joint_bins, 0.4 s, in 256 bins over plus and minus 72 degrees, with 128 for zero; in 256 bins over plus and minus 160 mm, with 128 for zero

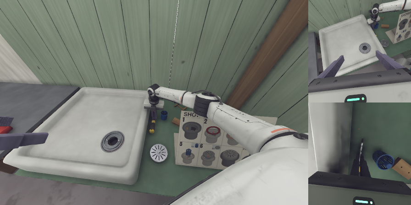R joints 66 21 -77 44 -108 76 55, 597 -241 13, 0 0 -100, -53 -85 0, 5. L joints 92 73 -59 129 -77 80 15, 410 202 405, 42 -41 -81, -70 -71 -1, 128. Torso joints 384. Base. Head -25 42. Camera 146 -35 620, 68 -31 -67, -42 -91 0

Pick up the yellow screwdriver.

133 139 134 145 136 141 137 1 129 126 128 128 127 129 130 247 128 128 128 128 128 128
